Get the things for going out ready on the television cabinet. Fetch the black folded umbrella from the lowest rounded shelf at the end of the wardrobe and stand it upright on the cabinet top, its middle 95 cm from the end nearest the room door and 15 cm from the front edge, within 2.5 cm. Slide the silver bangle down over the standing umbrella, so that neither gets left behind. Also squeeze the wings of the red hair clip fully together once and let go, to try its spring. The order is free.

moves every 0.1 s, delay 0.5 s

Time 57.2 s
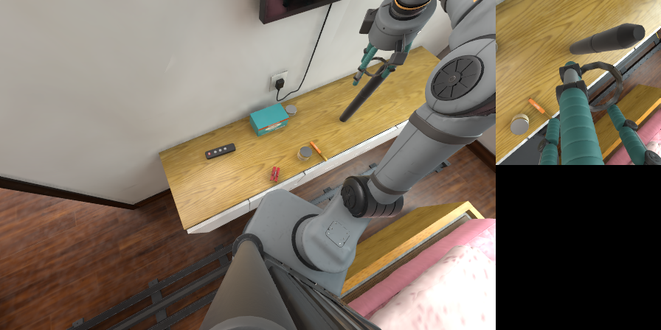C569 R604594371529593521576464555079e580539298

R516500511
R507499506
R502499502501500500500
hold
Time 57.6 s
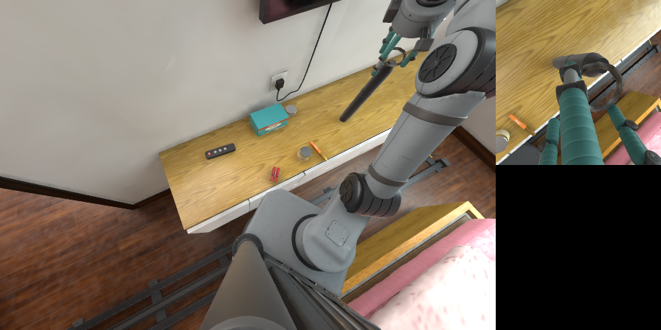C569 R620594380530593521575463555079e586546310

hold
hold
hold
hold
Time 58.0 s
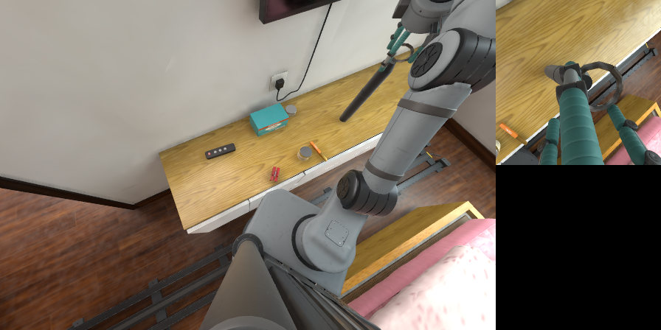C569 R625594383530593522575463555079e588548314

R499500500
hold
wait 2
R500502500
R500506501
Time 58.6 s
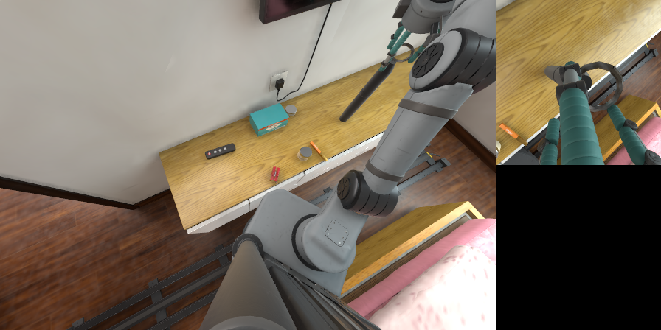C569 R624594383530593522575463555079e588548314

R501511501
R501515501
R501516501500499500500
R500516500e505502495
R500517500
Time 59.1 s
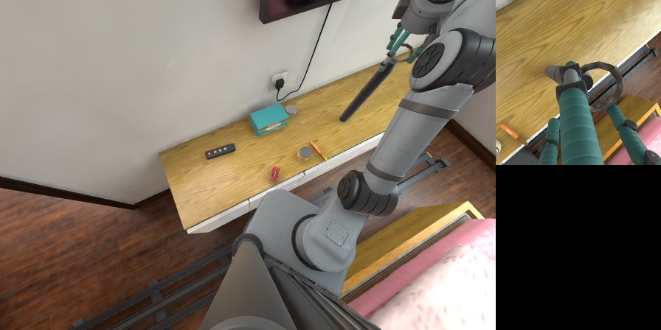C569 R624595383530593522575463555079e588548314

R500517500500500500500
R500517500
R500518499
R500522499
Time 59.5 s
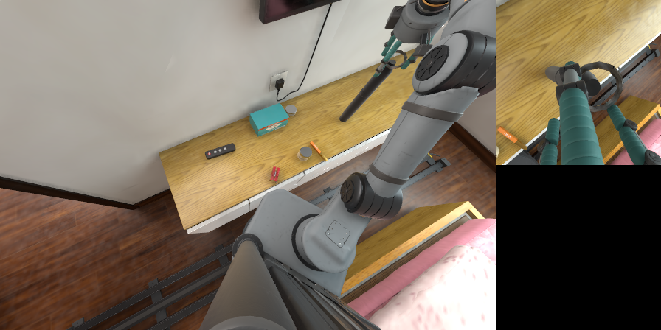C569 R625602383530593522575463555079e589548311

R500526500
R500530500
R500531500
R500531500
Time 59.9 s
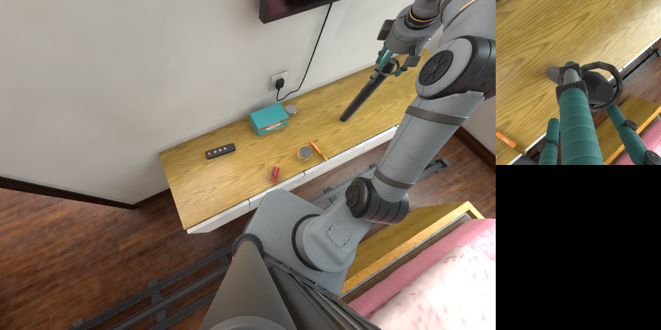C569 R625610383530593522574463555079e590548310

R499532500
R500532499
R500532499
R500532500
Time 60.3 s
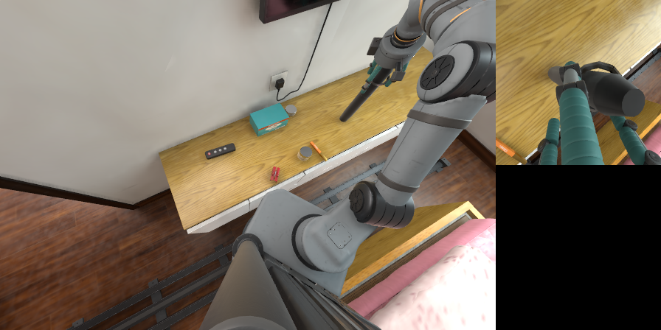C569 R625622383530593522575462555079e591550309

R500532500
R500531500
R500531500e504515505
R500532500
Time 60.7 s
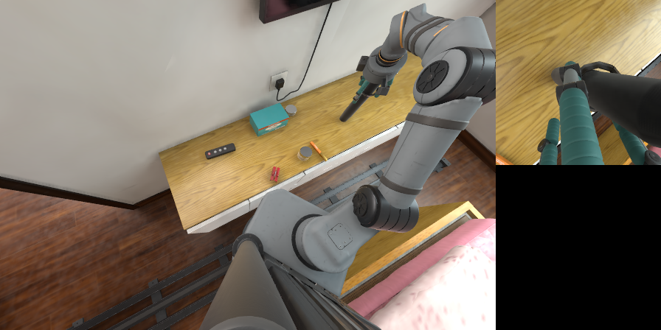C569 R625636383530593522575463555079e593553311

R500532500
R499532500
R500532499
R500528500
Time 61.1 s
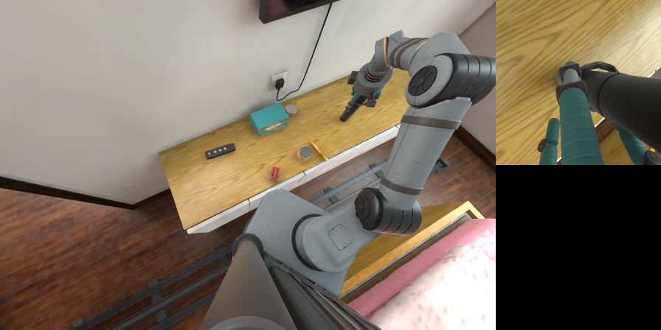C569 R625650383530593522575463555079e594559314

R500524500
R500519500
R500515500
R500511500
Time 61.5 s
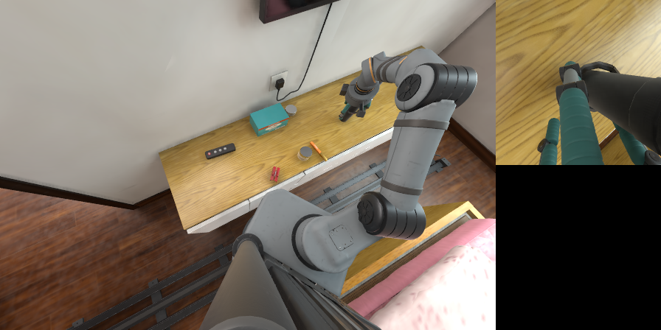C569 R625665383530593522575463555079e595566317

R500507500
hold
hold
hold
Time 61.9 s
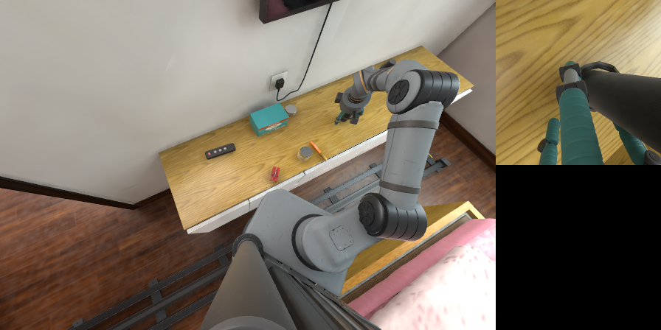C569 R625674383530593522575463555079e595571320

R500500500500500500519
hold
hold
hold
hold
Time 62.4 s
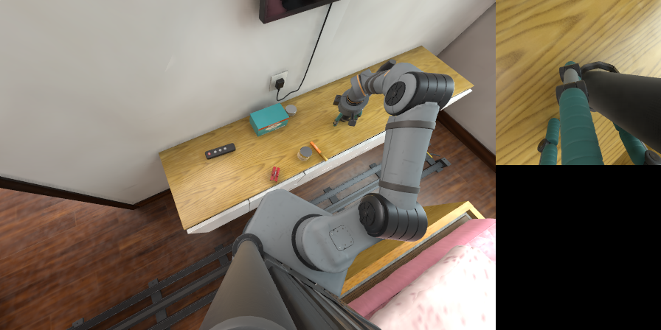C569 R625676383530593522575463555079e595572320

hold
R499498499
R498495498
R495489496500500500503
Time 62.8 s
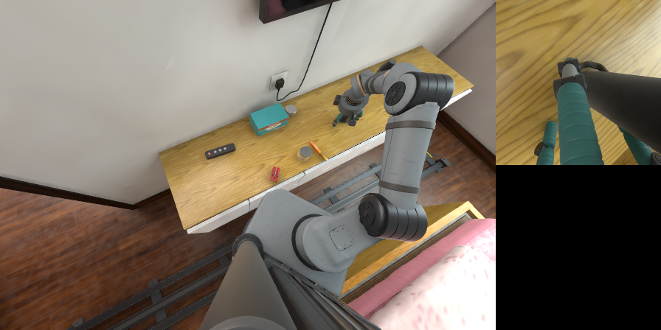C569 R625676383530593522575463555097e595572320

R491482493
R486474489500500500506
R480468485
R476463482499500500504
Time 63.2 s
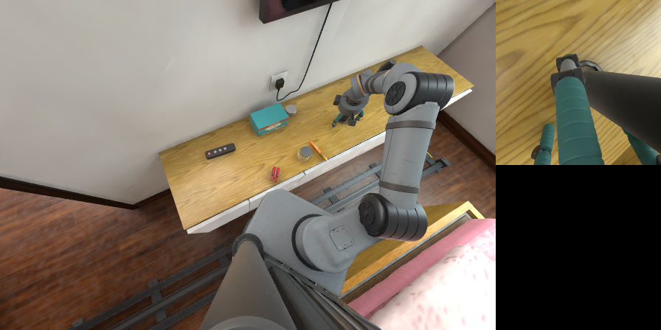C569 R624675383530593522575463555099e595571320

R473461479
R471460478
R472462478
R477468482
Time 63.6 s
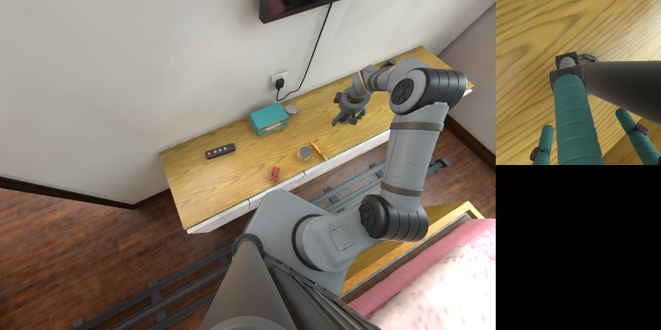C569 R619666379530593523574462555105e592562313

R484479488
R491489494499500500503
R496496498
hold
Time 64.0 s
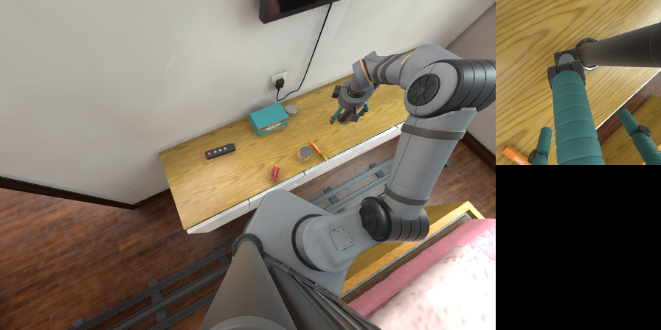C569 R608649371530593523574462555108e586549302

hold
hold
hold
hold
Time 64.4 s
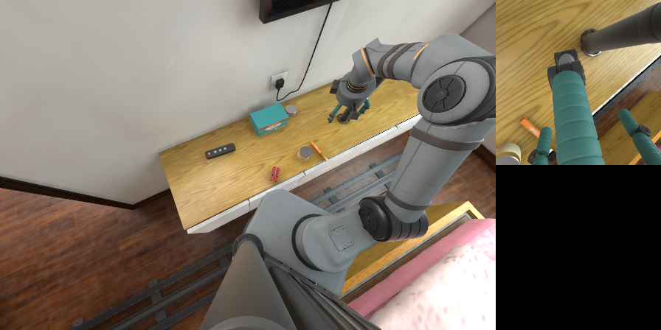C569 R602641366530593523574462555110e584546297

hold
hold
hold
hold
